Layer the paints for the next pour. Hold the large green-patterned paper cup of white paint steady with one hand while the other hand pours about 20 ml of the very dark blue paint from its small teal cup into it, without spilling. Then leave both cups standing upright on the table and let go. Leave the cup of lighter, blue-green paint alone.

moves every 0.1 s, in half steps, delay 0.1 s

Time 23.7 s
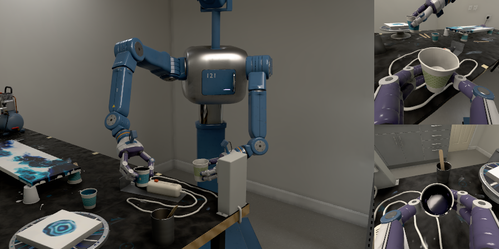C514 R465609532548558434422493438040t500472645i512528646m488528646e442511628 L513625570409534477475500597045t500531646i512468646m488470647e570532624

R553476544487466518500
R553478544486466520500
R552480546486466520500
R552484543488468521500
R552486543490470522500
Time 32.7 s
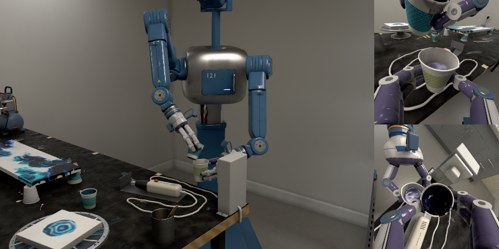C514 R506600563551574456499450414040t500472645i512528646m488528646e469486634 L513625570409534477475500597045t500531646i512468646m488470647e570532624

hold
hold
hold
hold
hold
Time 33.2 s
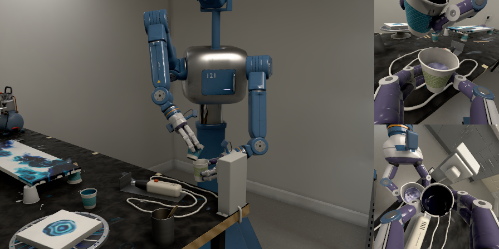C514 R506601563551574456499450414040t500472645i512528646m488528646e469486634 L513625570409534477475500597045t500531646i512468646m488470647e570532624

hold
hold
hold
hold
hold
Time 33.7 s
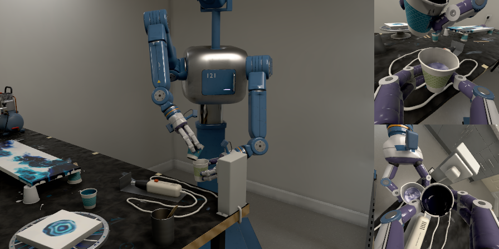C514 R506601563551574456499450414040t500472645i512528646m488528646e469486634 L513625570409534477475500597045t500531646i512468646m488470647e570532624

hold
hold
hold
hold
hold
